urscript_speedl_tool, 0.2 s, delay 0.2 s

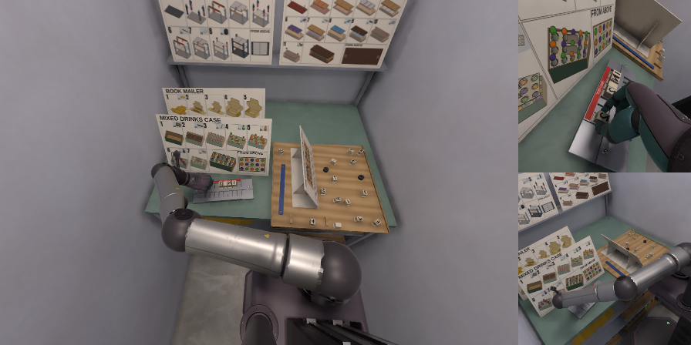R -254 803 442, 0 99 17, 100 -1 7, 7, tips 15 32 124, 15 64 125, 7 45 63, -10 43 56, -22 42 51. Base. Head 3 57. Camera 842, 0 84 54, 100 0 0

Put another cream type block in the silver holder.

speedl(in_tool([0.008, 0.005, -0.039, 0.00, 0.00, 0.00]), a=5)
rq_move(233)
set_thumb([0.000, 0.000, 0.000])
set_index([0.000, 0.000, 0.000])
set_middle([0.000, 0.000, 0.000])
set_ring([0.000, 0.000, 0.000])
set_little([0.000, 0.000, 0.000])
set_base([0.000, 0.000, 0.00])
set_head([0.00, 0.00])
